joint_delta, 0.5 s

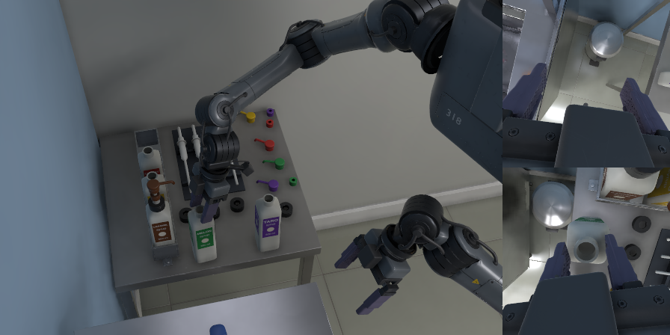R joints 0 49 -9 96 -63 -42 87, 439 -428 957, 30 -2 -96, -8 -100 -1, 46. L joints 12 19 -57 132 -1 -100 45, 350 -2 1125, 47 -15 -87, -30 -96 0, 94. Torso joints 626. Base. Camera 864 371 2243, -36 -51 -78, -81 58 0

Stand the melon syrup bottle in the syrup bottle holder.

R500500500500500500500455 B500500500
